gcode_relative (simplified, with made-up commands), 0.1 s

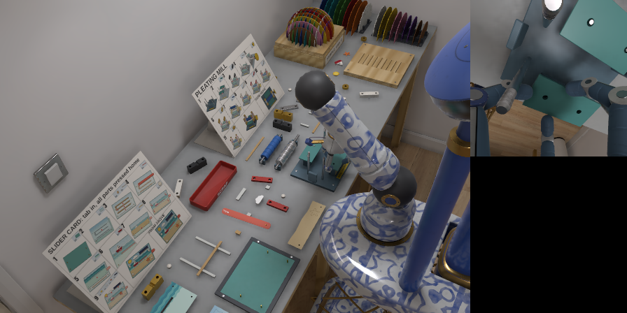R 307 -216 68, 1 -5 -100, 1 -100 5, 49, tips 0 -31 135, 30 15 138, -30 15 137. Base. Camera -65 815 1290, 42 -54 -73, -84 -53 -9

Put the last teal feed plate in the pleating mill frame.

G91 G1 X0.1 Y0.0 Z-1.7 A0.0 B0.0 C0.0 S34.1
